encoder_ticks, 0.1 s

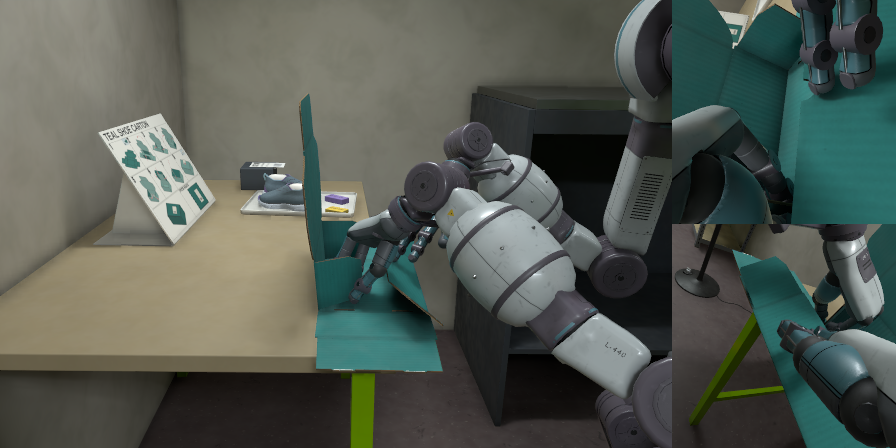R joints 26 7 4 133 39 -103 -36, 508 -158 814, 3 1 -100, 61 79 3, 35, tips 72 128 92, 38 177 120, 0 189 126. L joints 48 19 -34 117 13 -78 -17, 680 28 806, 36 25 -90, -62 78 -3, 0, tips 22 -46 153, 31 -62 153, 7 -66 154. Torso joints 434. Base. Camera 637 968 1217, 7 -95 -29, -100 -8 1
2349,2131,2098,3564,2488,876,1638,35,72,128,92,38,177,120,0,189,126,2589,2263,1656,3381,2201,1161,1857,0,22,-46,153,31,-62,153,7,-66,154,434,0,0,2048

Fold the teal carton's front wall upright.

2316,2172,2099,3599,2524,904,1690,31,73,128,92,38,177,119,-6,182,133,2583,2265,1649,3366,2200,1172,1851,0,27,-82,136,28,-44,144,7,-54,147,433,0,0,2048
